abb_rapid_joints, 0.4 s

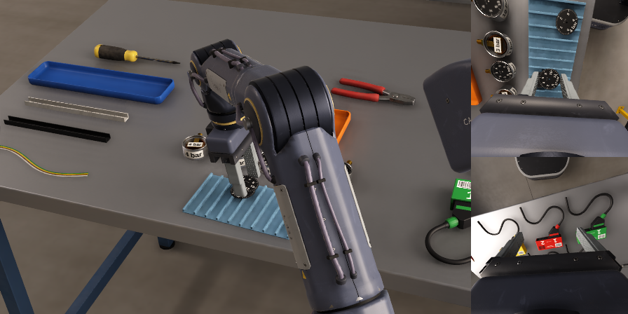R joints -42 36 -2 66 -14 91 41, 444 34 193, 0 0 -100, 0 100 0, 110. L joints 29 26 -27 68 4 78 43, 378 577 56, 1 -13 -99, -99 -11 0, 44. Torso joints 406. Camera -485 -27 892, 65 47 -60, 53 -85 -9
T_ROB_R: MoveAbsJ [-41.5,35.7,-1.8,66.2,-14.2,91.2,41.2], vmax, fine, tool0;
T_ROB_R: g_MoveTo 110.0;
T_ROB_L: MoveAbsJ [28.7,25.6,-26.8,68.0,4.5,78.5,43.3], vmax, fine, tool0;
T_ROB_L: g_MoveTo 44.0;
Set_torso [406.2];

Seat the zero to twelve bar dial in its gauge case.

T_ROB_L: MoveAbsJ [28.9,38.3,-28.3,44.3,1.1,81.7,47.4], vmax, fine, tool0;
T_ROB_L: g_MoveTo 38.2;
